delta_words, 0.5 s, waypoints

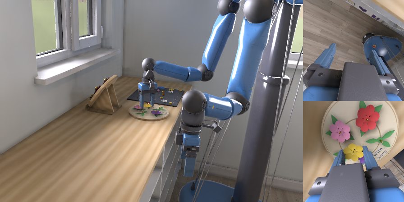R 7 544 1417, 0 100 1, 90 0 43, 51. L 149 510 795, 0 100 0, 0 0 100, 94. Base. Camera 603, 2 35 94, 100 -6 0

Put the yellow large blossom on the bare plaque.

R left 20 near 32 ccw 1 close 4 L right 0 B500500500
